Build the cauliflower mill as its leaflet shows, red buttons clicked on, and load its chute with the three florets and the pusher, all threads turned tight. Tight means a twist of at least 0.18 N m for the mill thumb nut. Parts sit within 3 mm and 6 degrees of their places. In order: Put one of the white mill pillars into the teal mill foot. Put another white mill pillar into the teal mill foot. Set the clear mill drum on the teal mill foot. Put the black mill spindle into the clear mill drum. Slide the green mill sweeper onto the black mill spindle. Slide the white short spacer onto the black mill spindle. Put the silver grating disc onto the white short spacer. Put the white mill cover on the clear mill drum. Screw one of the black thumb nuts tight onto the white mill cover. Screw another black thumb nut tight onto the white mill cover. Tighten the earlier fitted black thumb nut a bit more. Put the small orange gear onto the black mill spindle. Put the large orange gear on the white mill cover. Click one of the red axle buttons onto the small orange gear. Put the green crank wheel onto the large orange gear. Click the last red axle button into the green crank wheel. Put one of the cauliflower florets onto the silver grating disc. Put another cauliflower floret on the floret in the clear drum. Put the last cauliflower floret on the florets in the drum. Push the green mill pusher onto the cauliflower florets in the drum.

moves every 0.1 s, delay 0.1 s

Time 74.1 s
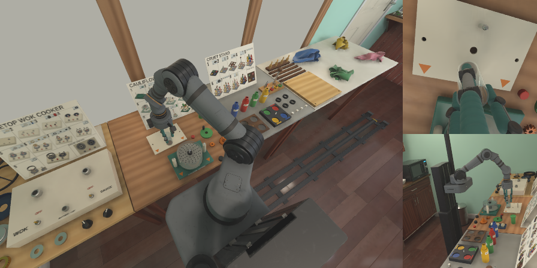C555 R451690377500600500502500600042e485574353 E469555

R504460496
R509453491
R515452485
R521455481500501500500
R525460477
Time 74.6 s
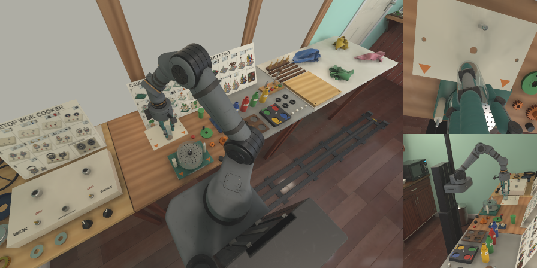C555 R456669373499600500502500600042e494561347 E469555

R528464473
R531468470499501499500
R533472469
R535477468
R536482467500501499500
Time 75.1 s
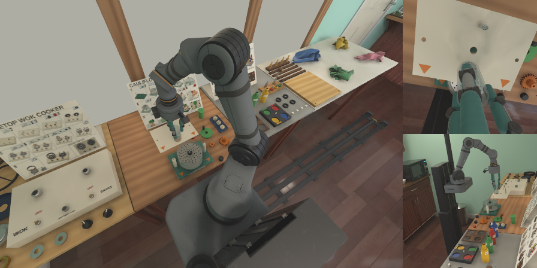C555 R472651358499600500504500600042e513547333 E469555

R536489466
R534497468499501499500
R526508475
R518518484499501500500
R509523491e497505499
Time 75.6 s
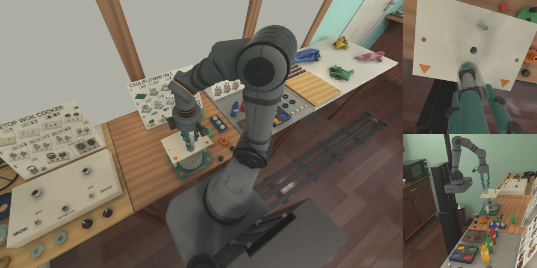C555 R489651342499600500506500600042e531541320 E469555

R503522496
R501513499
R500504500
hold
hold
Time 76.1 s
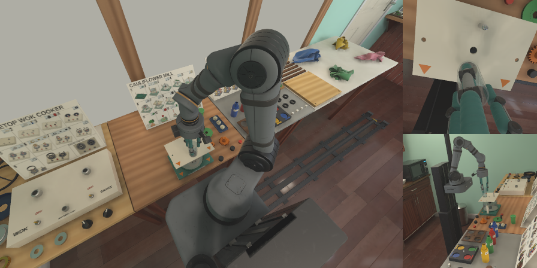C555 R490658341500600500506500600042e528543321 E469555

R499507500
R499515500
R500515500
R501511500
R501509499
